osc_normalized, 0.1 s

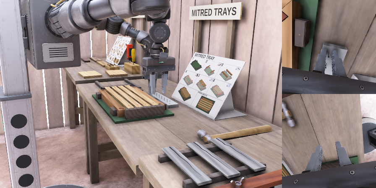R 344 -431 187, 0 0 -100, -99 16 0, 32. L 624 85 36, -1 0 -100, 99 -12 0, 15. Base. Camera -176 -1259 434, 46 85 -26, 88 -47 0

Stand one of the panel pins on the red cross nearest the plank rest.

[0.000, 0.000, 0.000, 0.000, 0.000, 0.000, 0.42, 0.002, -0.003, -0.004, 0.000, 0.000, 0.000, 1.00, 0.000, 0.000, 0.000]
